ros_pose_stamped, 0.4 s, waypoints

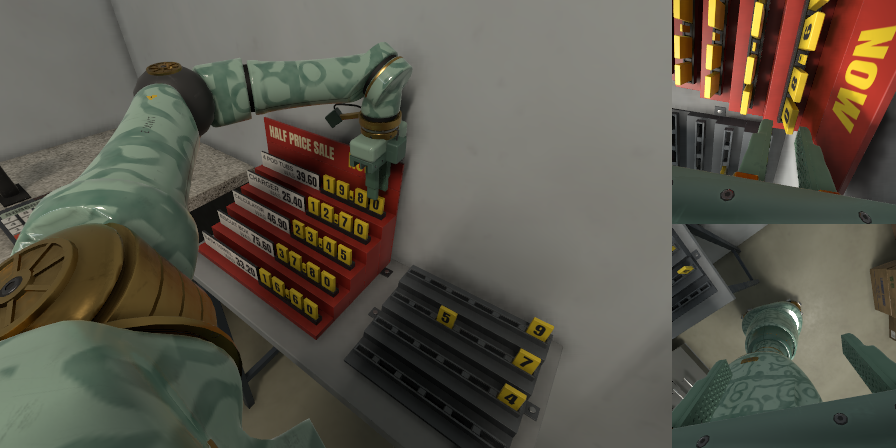R 313 -153 427, 0 0 -100, 0 -100 0, 110. L 487 475 214, 10 3 -99, 95 29 10, 24. Base. Head 56 38. Camera 119 72 553, 44 65 -62, 83 -56 0
right_pose: {position: {x: 0.3131, y: -0.1527, z: 0.4269}, orientation: {x: -1.000, y: 0.000, z: 0.001, w: 0.000}}
right_gripper: {position: 0.1100}
left_pose: {position: {x: 0.4874, y: 0.4747, z: 0.2142}, orientation: {x: 0.593, y: 0.804, z: 0.042, w: 0.029}}
left_gripper: {position: 0.0238}
base: {forward: 0.0000, left: 0.0000, turn_left: 0.000}
head: {pan: 0.979, tilt: 0.669}

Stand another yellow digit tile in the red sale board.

right_pose: {position: {x: 0.3130, y: -0.1531, z: 0.4268}, orientation: {x: -1.000, y: 0.000, z: 0.001, w: 0.000}}
left_pose: {position: {x: 0.4704, y: 0.4057, z: 0.2385}, orientation: {x: 0.593, y: 0.804, z: 0.032, w: 0.019}}
base: {forward: 0.0000, left: -0.0001, turn_left: 0.000}
head: {pan: 0.977, tilt: 0.669}
